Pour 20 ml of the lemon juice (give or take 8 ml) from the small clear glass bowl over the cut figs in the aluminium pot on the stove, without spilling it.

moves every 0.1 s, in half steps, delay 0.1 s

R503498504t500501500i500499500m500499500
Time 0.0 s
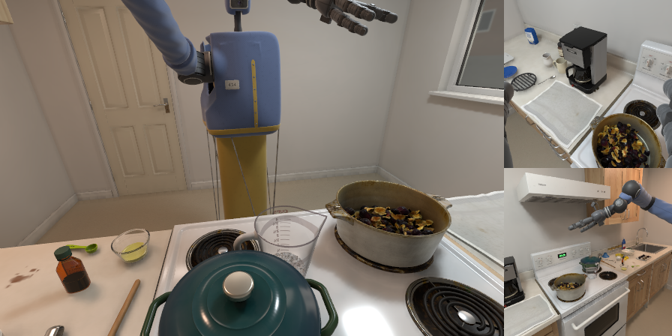C525 R580480423569541441431514429152t500408677i515590678m485590678e423443428

R494502501t500509500i500491500m500491500
R484510498502502502500t500512500i500488500m500488500
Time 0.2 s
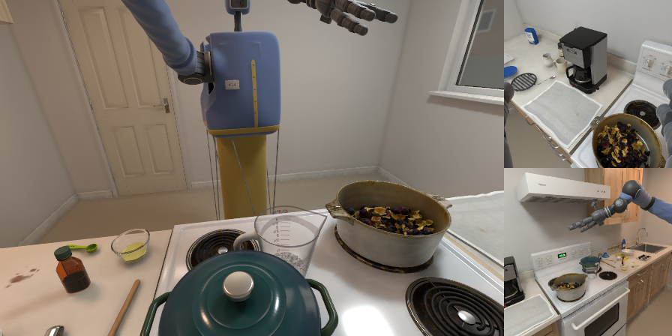C525 R580480423569541441431514429152t500409677i515589678m485589678e423443428

R461520494505502503500t500511499i500489499m500489499
R436532489507504503500t500508499i500490499m500490499
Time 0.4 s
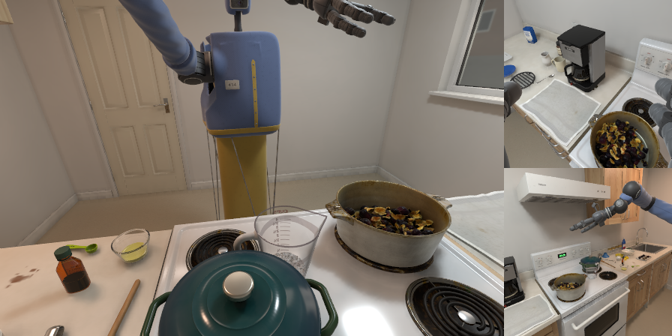C525 R577482422569543441430514430138t500419677i515579679m485579679e422443428

R414542482509506503500t500507500i500489500m500489500
R404548480511508504500t500506500i500495500m500495500
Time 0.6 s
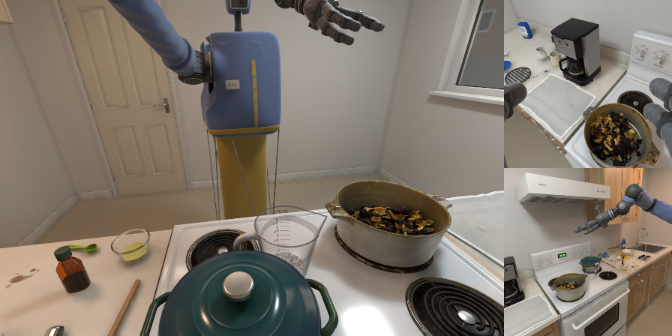C525 R569486420567545441429516431127t500423676i515573678m485573678e415446427

R402552478513510508500t500506500i500495500m500495500
R404552480513510508500t500499500i500497500m500497500e416528508
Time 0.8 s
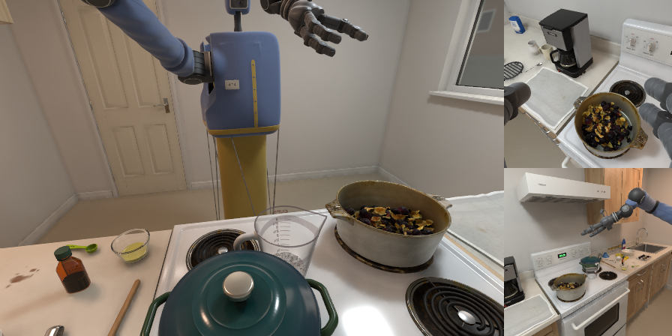C525 R557492417565548441427517434119t500428677i515569678m485569678e405450427

R404552480513512508500t500508502i500488501m500488501e410510519
R402552480513512508500t500503500i500499500m500499500e408490534
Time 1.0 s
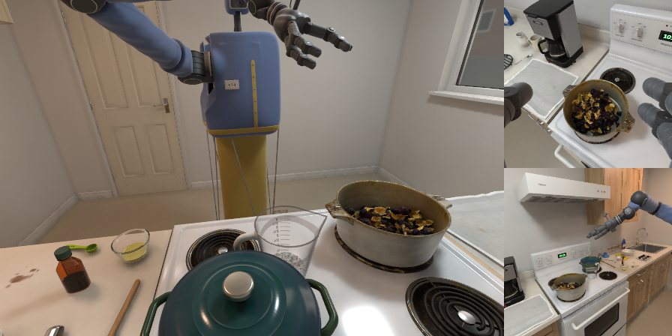C525 R546498414561553441424519438116t500428677i515567678m485567678e396453427

R400550480516514510500t500506500i500497500m500497500e407500530
R398550479516514510500t500499499i500504500m500504500e416524523
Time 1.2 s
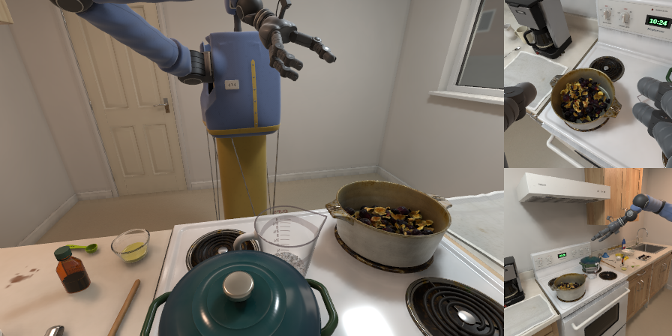C525 R535504412556557441420519443108t500433678i515563679m485563679e386451431

R399552477516514510500i500503500m500503500e420532522
R403552476516514510500e425530523
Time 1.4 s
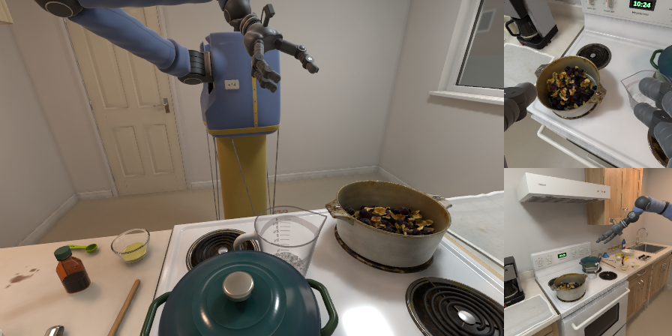C525 R523510409552563442417520448109t500433677i515564679m485564679e377453434

R402552478516516510500e427504537
R402550480516516510500e430494543
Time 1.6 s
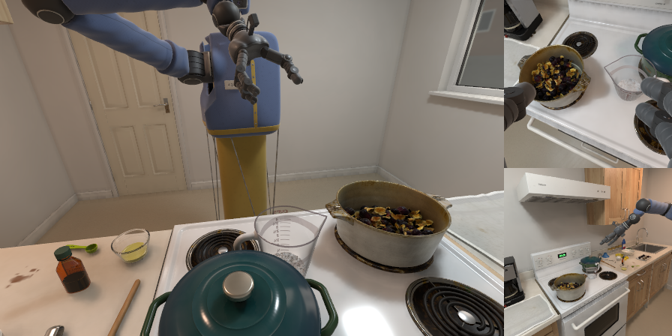C525 R511517406546568443414520454111t500432677i515566678m485566678e369456436

R402548480516516510500e433512536
R400550478516516512500e437530527
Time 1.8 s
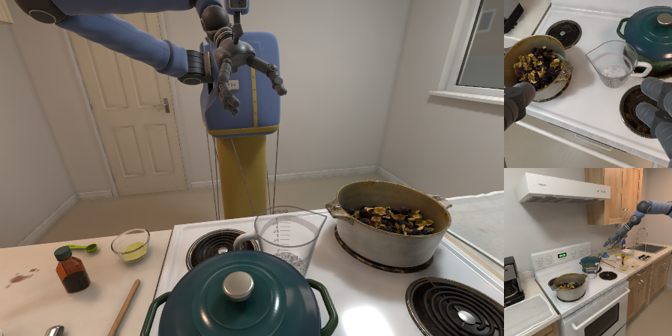C525 R500522403541572444410520460112t500432677i515566678m485566678e361455441

R399554477514518512500e442508535
R399554477514518510500e445500540
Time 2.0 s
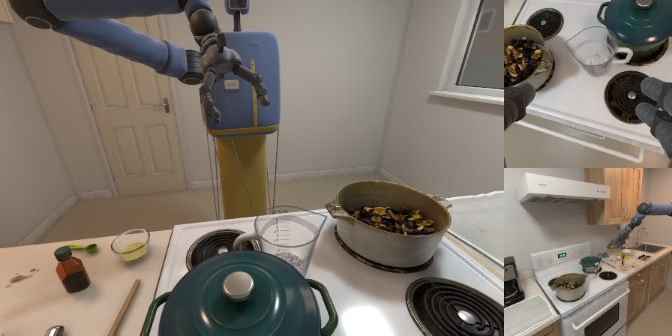C525 R488529400534577446407518467112t500432677i515566678m485566678e354458444

R402548480512516510500e447512536
R402548480512516510500e450522532
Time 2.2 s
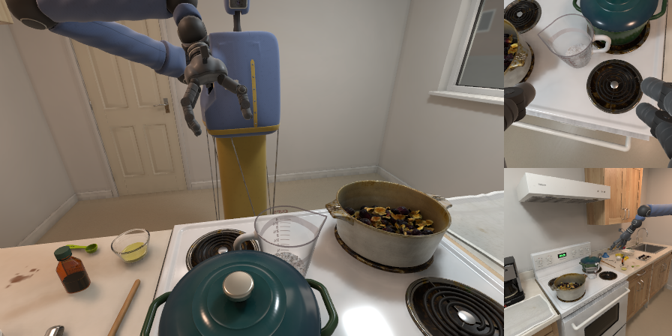C525 R477535398528581448405517474112t500432677i515566678m485566678e348457449

R402550478512518510500e457504535
R401552476512518510500e460508532
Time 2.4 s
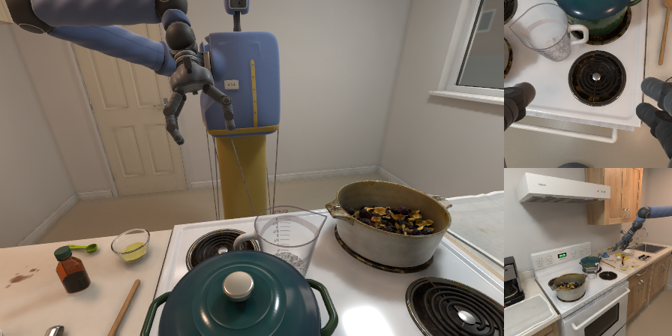C525 R465541395522584450403514481112t500432677i515566678m485566678e343459452

R404552478510516511500e459526526
R404556478510516511500e461536522
